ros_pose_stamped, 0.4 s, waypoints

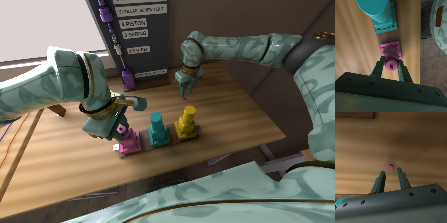R 514 -203 49, -1 1 -100, 25 -97 -1, 33. L 340 81 119, -1 -1 -100, -91 42 0, 35. Base. Camera 159 -19 444, 55 -14 -82, -25 -97 0
right_pose: {position: {x: 0.5135, y: -0.2030, z: 0.0490}, orientation: {x: -0.992, y: -0.124, z: 0.003, w: 0.004}}
right_gripper: {position: 0.0327}
left_pose: {position: {x: 0.3397, y: 0.0813, z: 0.1188}, orientation: {x: 0.539, y: -0.842, z: 0.002, w: 0.004}}
left_gripper: {position: 0.0347}
base: {forward: 0.0000, left: 0.0000, turn_left: 0.000}

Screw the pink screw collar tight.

right_pose: {position: {x: 0.5139, y: -0.2025, z: 0.0490}, orientation: {x: -0.992, y: -0.124, z: 0.003, w: 0.003}}
left_pose: {position: {x: 0.3402, y: 0.0830, z: 0.1156}, orientation: {x: 0.308, y: -0.951, z: 0.005, w: 0.000}}
left_gripper: {position: 0.0002}
base: {forward: -0.0001, left: 0.0000, turn_left: 0.000}
